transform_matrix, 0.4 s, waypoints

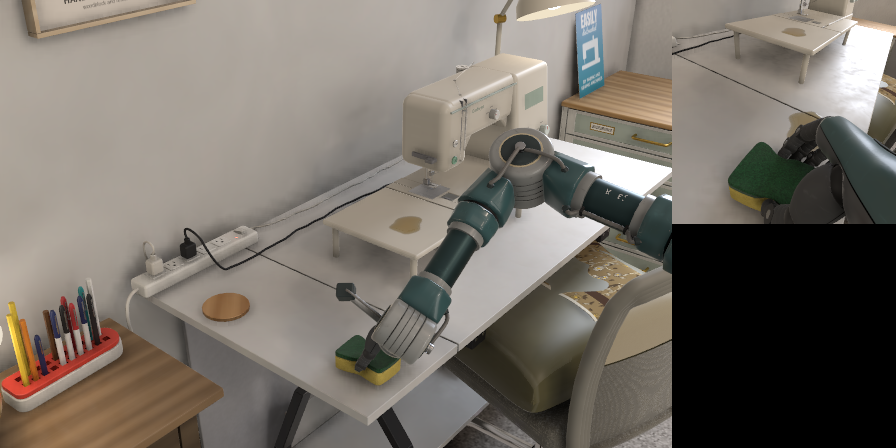R 542 -372 28, 40 -31 -86, -52 -85 7, 46, tips 16 19 124, 21 79 125, 4 80 125, -13 78 122, -27 78 109. Camera 646 705 833, -5 -89 -46, -100 6 -2
matrix: 0.759 -0.516 0.398 0.542 -0.417 -0.854 -0.311 -0.372 0.500 0.070 -0.863 0.028; gripper: 0.046; thumb: 0.016 0.019 0.124; index: 0.021 0.079 0.125; middle: 0.004 0.080 0.125; ring: -0.013 0.078 0.122; little: -0.027 0.078 0.109

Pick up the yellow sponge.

matrix: 0.757 -0.518 0.399 0.540 -0.420 -0.853 -0.312 -0.383 0.501 0.069 -0.863 0.042; gripper: 0.034; thumb: 0.015 0.019 0.124; index: 0.021 0.076 0.125; middle: 0.004 0.078 0.124; ring: -0.013 0.073 0.122; little: -0.027 0.076 0.109
